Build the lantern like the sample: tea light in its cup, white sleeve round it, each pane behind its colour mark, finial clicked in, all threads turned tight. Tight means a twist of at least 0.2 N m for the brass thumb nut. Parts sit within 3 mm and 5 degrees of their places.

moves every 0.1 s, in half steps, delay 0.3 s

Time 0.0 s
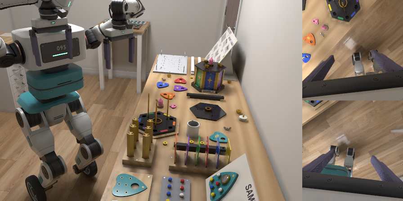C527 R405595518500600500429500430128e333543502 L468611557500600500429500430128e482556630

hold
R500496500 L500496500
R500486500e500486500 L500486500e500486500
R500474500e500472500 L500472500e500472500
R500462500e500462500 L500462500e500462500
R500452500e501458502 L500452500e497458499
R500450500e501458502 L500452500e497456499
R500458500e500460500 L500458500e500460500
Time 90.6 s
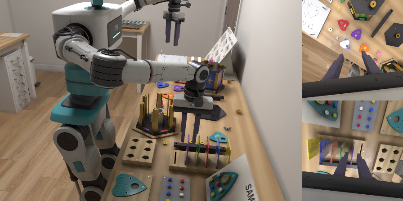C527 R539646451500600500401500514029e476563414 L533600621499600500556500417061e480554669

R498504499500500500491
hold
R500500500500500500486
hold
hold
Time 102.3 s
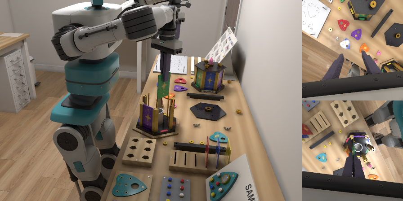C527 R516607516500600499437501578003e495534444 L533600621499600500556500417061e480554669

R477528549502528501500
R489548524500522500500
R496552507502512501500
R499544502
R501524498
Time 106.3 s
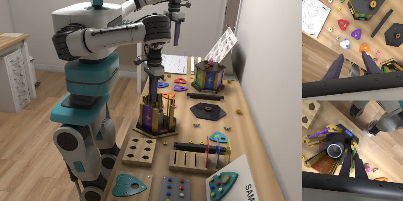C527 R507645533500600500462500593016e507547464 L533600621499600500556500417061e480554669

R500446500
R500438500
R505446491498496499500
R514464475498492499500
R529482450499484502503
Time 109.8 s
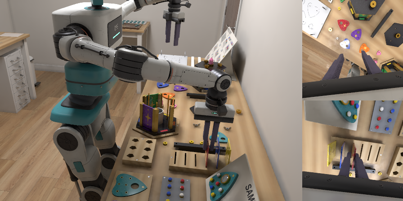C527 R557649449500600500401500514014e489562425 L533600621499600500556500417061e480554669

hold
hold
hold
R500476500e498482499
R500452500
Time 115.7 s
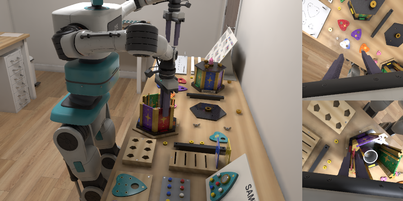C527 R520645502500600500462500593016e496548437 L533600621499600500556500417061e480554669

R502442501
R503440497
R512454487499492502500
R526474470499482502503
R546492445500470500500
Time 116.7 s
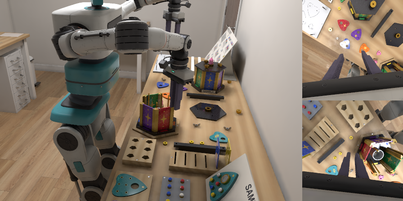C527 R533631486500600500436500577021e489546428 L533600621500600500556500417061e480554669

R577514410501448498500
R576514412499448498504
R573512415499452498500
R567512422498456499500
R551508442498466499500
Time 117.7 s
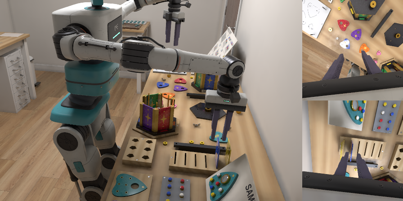C527 R566637448500600500401500514027e493557431 L533600621500600500556500417061e480554669

R502502501500500500493
R502514499
R505530497500500500492
R502544499
R502550501500500500495
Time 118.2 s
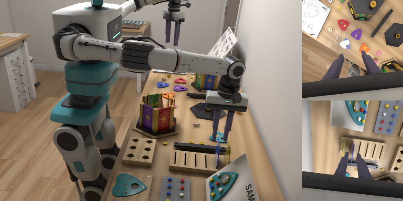C527 R566638448500600500401500514024e494558431 L533600621499600500556500417061e480554669

R502542501
R502528499
R502514499
hold
hold
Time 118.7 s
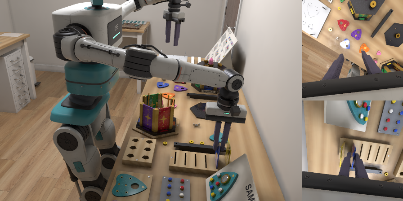C527 R567649447500600500401500513014e495564433 L533600621499600500556500417061e480554669

R500500500500500500486
hold
hold
hold
hold
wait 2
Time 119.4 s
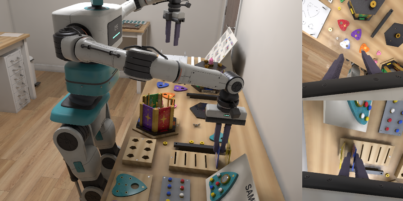C527 R567650447500600500401500513003e495564433 L533600621499600500556500417061e480554669

hold
R500476500
R500454500
R500444500
R497450503
R487460515
R472472529e484472485
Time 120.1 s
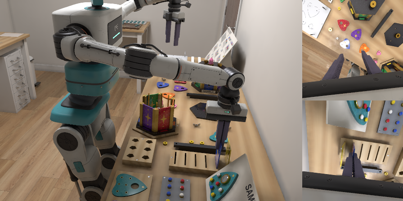C527 R567643447500600500401500514003e495560432 L533600621499600500556500417061e480554669

R454470549
R437464565
R426462574
R422460579
R423460582
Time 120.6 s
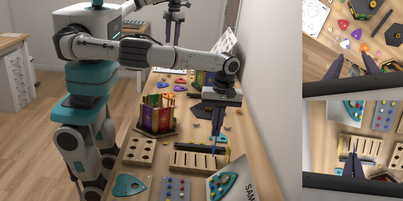C527 R559633455501600500401501513003e489552427 L533600621499600500556500417061e480554669

R423460582e489466501
R422460581e494464507
R422460581
R422460581
R422460581
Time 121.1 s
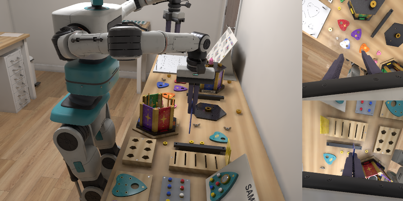C527 R539623477501600499401501514003e485543425 L533600621499600500556500417061e480554669

R423460582
R423460582e511458539
R423460582
R423462582
R430476575
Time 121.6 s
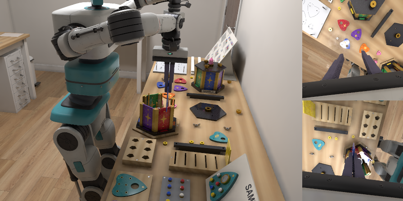C527 R517612498501600499401501514003e487534432 L533600621499600500556500417061e480554669

R439494565
R457524546
R475546528e519504529
R488552511
R497544503
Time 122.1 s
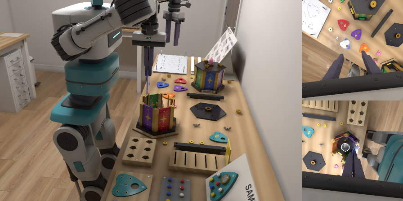C527 R499606518501600499401501514003e491527445 L533600621499600500556500417061e480554669

R500524500
hold
R500500500
hold
hold
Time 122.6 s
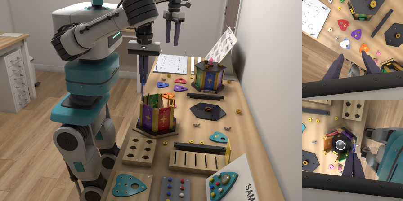C527 R497616520500600500401500514003e494529448 L533600621499600500556500417061e480554669

R500504500
R500508500
R500510500
R500510500
R500510500
R500510500
R500506500
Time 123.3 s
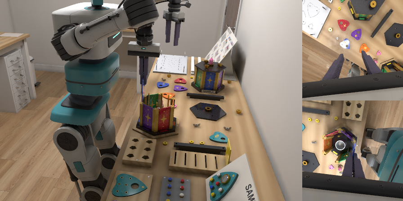C527 R497618520500600500401500514003e495530448 L533600621499600500556500417061e480554669

hold
hold
R500518500
R500538500
R500552500
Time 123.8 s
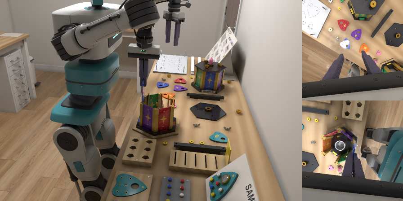C527 R497620520500600500401500513003e495531448 L533600621499600500556500417061e480554669

R500556500
R500560500e516524515
R500560500
R500556500
R500550500
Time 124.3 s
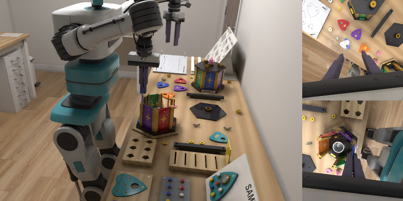C527 R496632520500600500401500513003e500537451 L533600621499600500556500417061e480554669

R502536501
R500522500
R500510500
hold
R500500500
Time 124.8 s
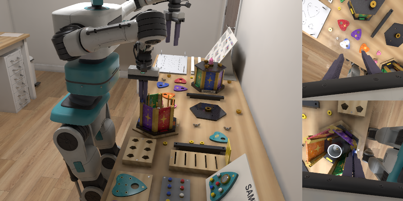C527 R497645520500600500401500514003e503543453 L533600621499600500556500417061e480554669

hold
R500500500500500500513
hold
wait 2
R500496500
R500478500
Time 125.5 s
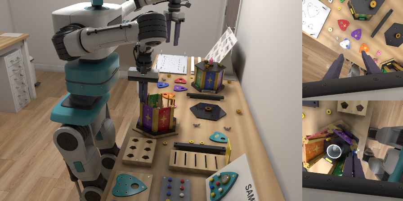C527 R497645520500600500401500513016e503544454 L533600621499600500556500417061e480554669

R500456500
R500436500
R503428497
R517442484e474468474
R534462469499500502503
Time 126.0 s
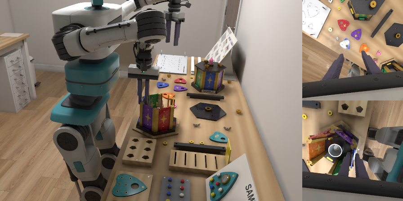C527 R497639520500600500401500514016e500539451 L533600621499600500556500417061e480554669

R555482448
R573496430
R582508422
R584512423
R584512423e482518463
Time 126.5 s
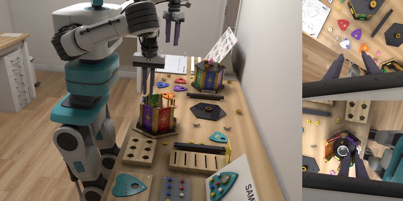C527 R506627511499600500401499513018e493537439 L533600621500600500556500417061e480554669

R584512423499500498503e485514473
R584512423
R584512421
R584512421
R584512423499500498503
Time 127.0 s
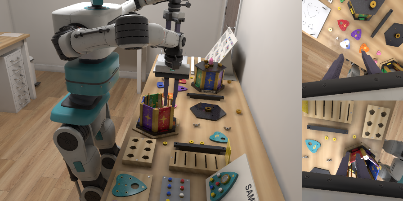C527 R528630490499600500401499514022e489543429 L533600621500600500556500417061e480554669

R583512425
R583510425
R584512423
R584512423498500499503
R580510428
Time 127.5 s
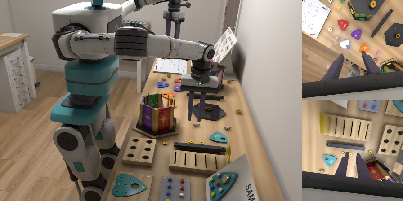C527 R551634469499600500401499514025e491550429 L533600621500600500556500417061e480554669

R575508437
R555508454
R538506472
R521502485
hold
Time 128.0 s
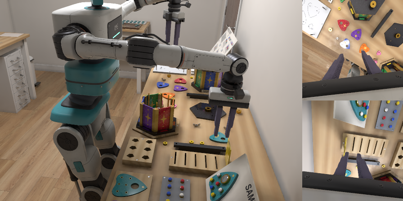C527 R572637449499600500401499514028e499559440 L533600621500600500556500417061e480554669

hold
hold
R504514499500500500492
R505530497500500500491
R504544499
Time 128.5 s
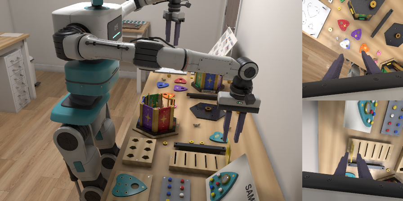C527 R575637446500600499401500514028e501560442 L533600621500600500556500417061e480554669

R502550501
R502542501501500498487
R502528499
R502514499
hold
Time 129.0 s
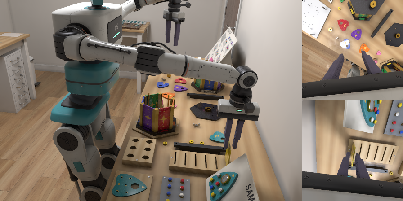C527 R576647446500600500401500514014e502566444 L533600621499600500556500417061e480554669

hold
R500500500500500500486
hold
hold
hold
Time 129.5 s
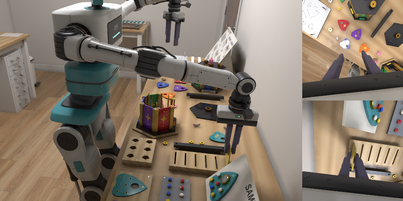C527 R576650446500600500401500514005e503568445 L533600621499600500556500417061e480554669

R500476500
R499454502
R497446503
R492452512500496500500
R479454535499486502500e485458479
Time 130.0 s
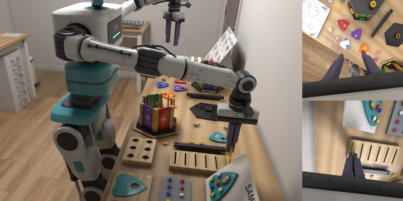C527 R576645446500600500401500514003e502565444 L533600621499600500556500417061e480554669

R463456562499478502500e479450473
R448460583500472500500
R442462591502468501500
R440460595501466502500
R440462597501466502500
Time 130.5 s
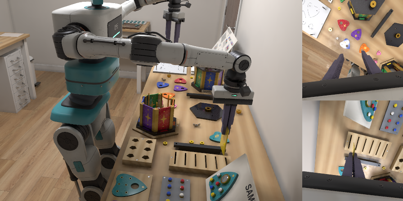C527 R569633458501600499400501499003e497553437 L533601621499600500556500417061e480554669

R441464599501466502500
R440462597501468502500
R440462597501468502500e502468521
R442462597502466501500e505468526
R442464597500466500500e509472532
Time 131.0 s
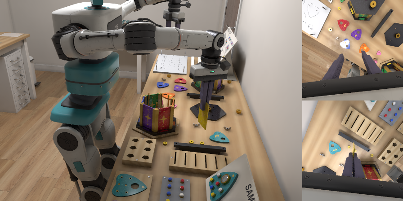C527 R553622484500600499405500468003e495545437 L533600621499600500556500417061e480554669

R440464595500466500500e511474539
R440462595501466502500e512474545
R440464595501466502500
R443470592500468500500
R447482586502470501500
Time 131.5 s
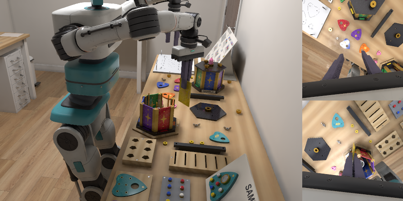C527 R536612510500600499420500440003e497537447 L533601621499600500556500417061e480554669

R459506567502478501500
R475530543502486501500
R488542519502492501500
R496540505
R500524500500500500500
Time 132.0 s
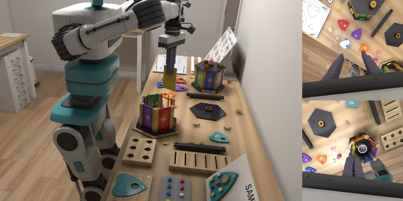C527 R524611530501600500437500423003e501535459 L533600621499600500556500417061e480554669

R500508500
hold
hold
R500502500
R499506502501502502500
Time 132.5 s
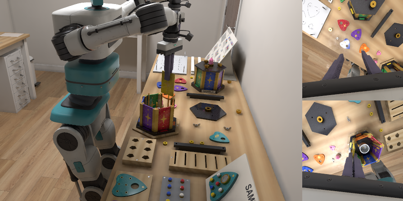C527 R524616531500600500438500422003e503537460 L533600621499600500556500417061e480554669

hold
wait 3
R500500500500498500500
R500504500
R499508502
R499510502
